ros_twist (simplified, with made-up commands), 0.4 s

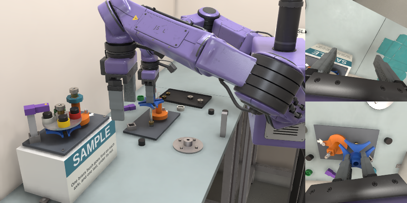R 488 -133 134, 0 0 -100, 0 100 0, 26. L 450 351 324, 0 0 -100, 0 100 0, 94. Base. Camera 239 1045 653, 18 -90 -41, -98 -20 -1

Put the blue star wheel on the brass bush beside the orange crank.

right_twist: {linear: {x: 0.001, y: 0.000, z: -0.024}, angular: {x: 0.00, y: 0.00, z: 0.00}}
right_gripper: {position: 0.016}
left_twist: {linear: {x: 0.000, y: 0.000, z: 0.000}, angular: {x: 0.00, y: 0.00, z: 0.00}}
left_gripper: {position: 0.094}
cmd_vel: {linear: {x: 0.000, y: 0.000}, angular: {z: 0.000}}
